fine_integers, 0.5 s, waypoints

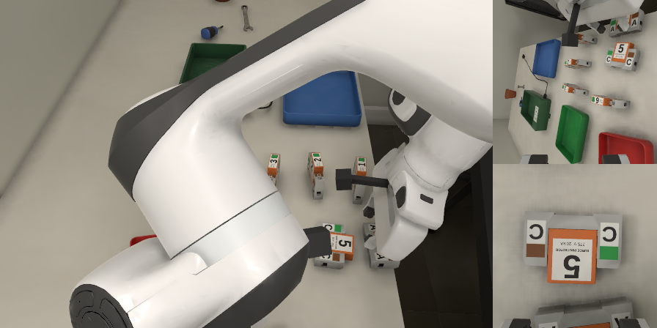R 381 110 68, 40 5 -91, 13 -99 0, 56. L 525 333 259, -19 -86 -47, -27 51 -82, 34. Camera 426 741 717, 20 -73 -65, -96 -27 0
38143,11007,6842,-30451,-1960,-6450,5630,52477,33341,25867,2067,-24499,14105,3423

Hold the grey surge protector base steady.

38685,11230,5575,-30433,-2001,-6431,5630,52530,33363,25859,2094,-24487,14117,3423
